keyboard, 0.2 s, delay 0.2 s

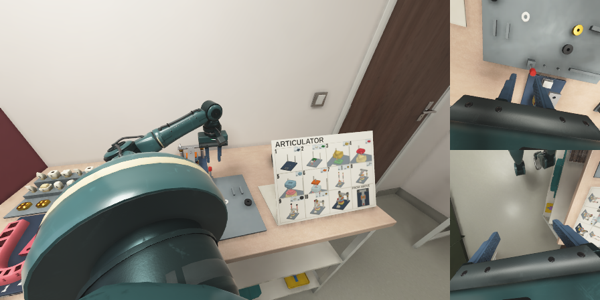R 386 140 -36, 0 100 0, -50 0 86, 110. L -48 373 519, -1 100 1, -98 0 -19, 36. Base. Head 60 32. Camera 512, 0 53 85, 100 0 0

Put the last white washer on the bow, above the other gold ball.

L> d15 f23 s37
